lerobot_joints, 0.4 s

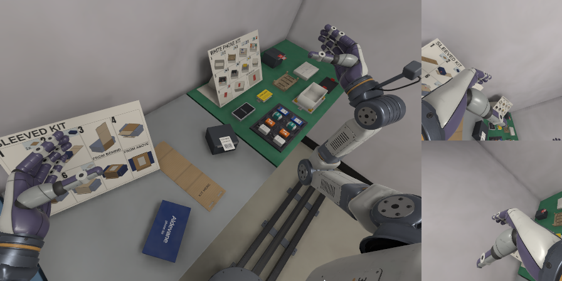R joints 26 34 39 144 20 -82 92, 432 -466 563, 98 15 8, 14 -97 19, 96, tips 15 -12 123, 21 106 124, 4 106 125, -13 107 122, -28 104 102. L joints 40 23 -7 103 76 -56 72, 620 107 455, 4 -99 9, -99 -3 12, 96, tips 15 12 123, 21 -106 124, 4 -106 125, -13 -107 122, -28 -104 102. Torso joints 783. Base. Camera 351 132 789, 28 -53 -80, -76 -63 15
{"right_j1.pos": 26.4, "right_j2.pos": 34.3, "right_j3.pos": 38.6, "right_j4.pos": 143.8, "right_j5.pos": 19.8, "right_j6.pos": -82.2, "right_j7.pos": 92.1, "right_grip.pos": 100, "right_thumb_x.pos": 14.9, "right_thumb_y.pos": -12.0, "right_thumb_z.pos": 123.1, "right_index_x.pos": 21.1, "right_index_y.pos": 105.6, "right_index_z.pos": 124.2, "right_middle_x.pos": 3.9, "right_middle_y.pos": 106.3, "right_middle_z.pos": 125.3, "right_ring_x.pos": -12.5, "right_ring_y.pos": 106.7, "right_ring_z.pos": 121.6, "right_little_x.pos": -28.1, "right_little_y.pos": 104.3, "right_little_z.pos": 102.2, "left_j1.pos": 40.2, "left_j2.pos": 22.8, "left_j3.pos": -7.0, "left_j4.pos": 103.0, "left_j5.pos": 76.0, "left_j6.pos": -56.2, "left_j7.pos": 72.4, "left_grip.pos": 100, "left_thumb_x.pos": 15.0, "left_thumb_y.pos": 12.0, "left_thumb_z.pos": 123.1, "left_index_x.pos": 21.1, "left_index_y.pos": -105.6, "left_index_z.pos": 124.2, "left_middle_x.pos": 4.0, "left_middle_y.pos": -106.2, "left_middle_z.pos": 125.3, "left_ring_x.pos": -12.6, "left_ring_y.pos": -106.9, "left_ring_z.pos": 121.5, "left_little_x.pos": -28.1, "left_little_y.pos": -104.4, "left_little_z.pos": 102.2, "t1.pos": 782.8, "forward.pos": 0.0, "left.pos": 0.0, "turn_left.pos": 0.0}

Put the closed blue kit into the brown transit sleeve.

{"right_j1.pos": 26.7, "right_j2.pos": 34.5, "right_j3.pos": 37.8, "right_j4.pos": 144.1, "right_j5.pos": 19.2, "right_j6.pos": -82.7, "right_j7.pos": 92.5, "right_grip.pos": 100, "right_thumb_x.pos": 14.9, "right_thumb_y.pos": -12.0, "right_thumb_z.pos": 123.1, "right_index_x.pos": 21.1, "right_index_y.pos": 105.6, "right_index_z.pos": 124.2, "right_middle_x.pos": 3.9, "right_middle_y.pos": 106.3, "right_middle_z.pos": 125.3, "right_ring_x.pos": -12.6, "right_ring_y.pos": 106.7, "right_ring_z.pos": 121.6, "right_little_x.pos": -28.2, "right_little_y.pos": 104.3, "right_little_z.pos": 102.2, "left_j1.pos": 40.1, "left_j2.pos": 23.0, "left_j3.pos": -6.7, "left_j4.pos": 102.7, "left_j5.pos": 76.6, "left_j6.pos": -56.2, "left_j7.pos": 72.0, "left_grip.pos": 100, "left_thumb_x.pos": 15.0, "left_thumb_y.pos": 12.0, "left_thumb_z.pos": 123.1, "left_index_x.pos": 21.1, "left_index_y.pos": -105.6, "left_index_z.pos": 124.2, "left_middle_x.pos": 4.0, "left_middle_y.pos": -106.2, "left_middle_z.pos": 125.3, "left_ring_x.pos": -12.6, "left_ring_y.pos": -106.9, "left_ring_z.pos": 121.5, "left_little_x.pos": -28.1, "left_little_y.pos": -104.4, "left_little_z.pos": 102.2, "t1.pos": 782.8, "forward.pos": -4.0, "left.pos": -53.3, "turn_left.pos": 1.0}
